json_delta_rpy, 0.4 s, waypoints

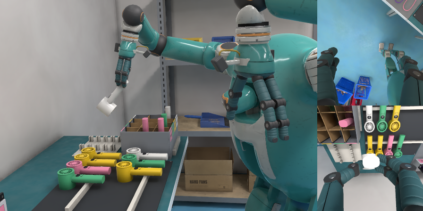R 450 -291 317, 20 -11 -97, 47 88 -1, 21, tips 0 -19 144, 12 21 147, -12 17 146. L 360 358 316, 0 0 -100, 0 -100 0, 126, tips 0 75 145, 12 -74 147, -12 -74 147. Base. Camera 720 868 497, -32 -92 -23, -94 34 -5

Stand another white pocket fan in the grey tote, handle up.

{"right": {"position": {"x": -93.1, "y": -116.5, "z": 9.8}, "rotation": {"roll": 6.5, "pitch": 11.0, "yaw": 0.8}, "grip": 0.05, "thumb": {"thumb_x": 0.0, "thumb_y": 28.8, "thumb_z": -14.9}, "index": {"index_x": 0.0, "index_y": -28.9, "index_z": -13.0}, "middle": {"middle_x": 0.0, "middle_y": -19.8, "middle_z": -8.2}}, "left": {"position": {"x": -0.5, "y": -0.2, "z": 0.1}, "rotation": {"roll": 0.1, "pitch": 0.0, "yaw": 0.0}}, "base": {"forward": 0.1, "left": 0.1, "turn_left": 0.0}}
